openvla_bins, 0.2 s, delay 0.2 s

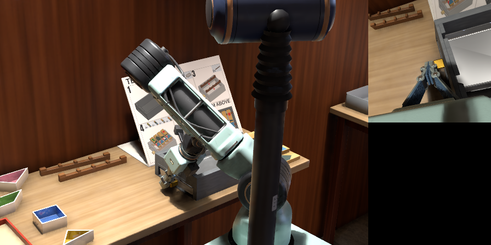R -56 179 1839, -38 54 75, 77 -25 58, 0. Base. Camera 943, 1 -91 -40

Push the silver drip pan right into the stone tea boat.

126 127 127 128 128 128 3 128 128 128
